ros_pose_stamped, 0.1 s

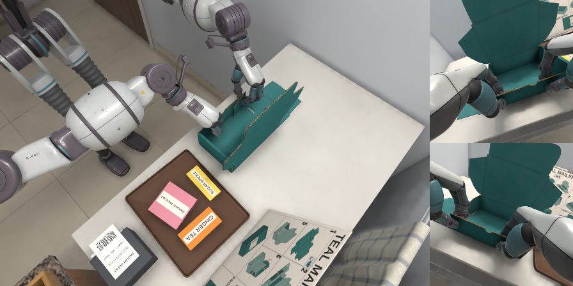R 658 88 45, 12 25 -96, 98 -16 8, 0, tips 22 49 152, 27 65 154, 7 65 154. L 682 227 52, -3 -24 -97, -99 12 0, 0, tips 21 -50 149, 29 -71 151, 6 -71 151. Base. Camera 914 -289 820, -25 37 -89, 83 55 0
right_pose: {position: {x: 0.6576, y: 0.0876, z: 0.0446}, orientation: {x: -0.750, y: -0.647, z: -0.128, w: 0.057}}
right_gripper: {position: 0.0000}
right_thumb: {thumb_x: 0.0215, thumb_y: 0.0487, thumb_z: 0.1521}
right_index: {index_x: 0.0267, index_y: 0.0653, index_z: 0.1538}
right_middle: {middle_x: 0.0067, middle_y: 0.0650, middle_z: 0.1542}
left_pose: {position: {x: 0.6823, y: 0.2273, z: 0.0519}, orientation: {x: 0.657, y: -0.744, z: 0.080, w: 0.090}}
left_gripper: {position: 0.0001}
left_thumb: {thumb_x: 0.0215, thumb_y: -0.0504, thumb_z: 0.1488}
left_index: {index_x: 0.0293, index_y: -0.0710, index_z: 0.1514}
left_middle: {middle_x: 0.0057, middle_y: -0.0707, middle_z: 0.1510}
base: {forward: 0.0000, left: 0.0000, turn_left: 0.000}

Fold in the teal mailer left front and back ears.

right_pose: {position: {x: 0.6542, y: 0.0877, z: 0.0283}, orientation: {x: -0.750, y: -0.647, z: -0.121, w: 0.060}}
right_thumb: {thumb_x: 0.0264, thumb_y: 0.0811, thumb_z: 0.1372}
right_index: {index_x: 0.0291, index_y: 0.0434, index_z: 0.1437}
right_middle: {middle_x: 0.0070, middle_y: 0.0515, middle_z: 0.1477}
left_pose: {position: {x: 0.6837, y: 0.2268, z: 0.0507}, orientation: {x: 0.656, y: -0.745, z: 0.080, w: 0.091}}
left_gripper: {position: 0.0000}
left_thumb: {thumb_x: 0.0258, thumb_y: -0.0737, thumb_z: 0.1391}
left_index: {index_x: 0.0289, index_y: -0.0532, index_z: 0.1457}
left_middle: {middle_x: 0.0067, middle_y: -0.0633, middle_z: 0.1494}
